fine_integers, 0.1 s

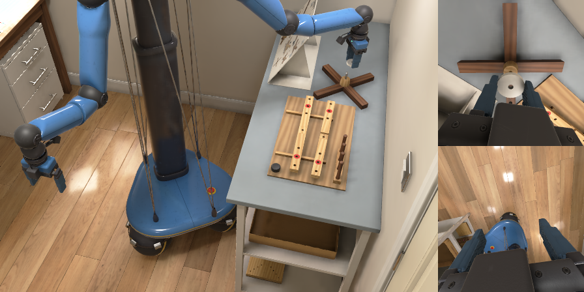R 378 -513 979, 0 0 -100, -62 -79 0, 94. L 148 775 944, 0 0 -100, 99 -12 0, 44. Base. Camera 1509 -334 2229, -64 23 -73, 36 93 -1
37775,-51283,97908,29688,-10218,19,9400,14817,77489,94406,23484,20840,28,4421,0,0,0

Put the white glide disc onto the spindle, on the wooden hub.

37743,-51280,97920,29688,-10217,24,9400,14804,77072,93678,23496,20818,31,3422,-2,1,1
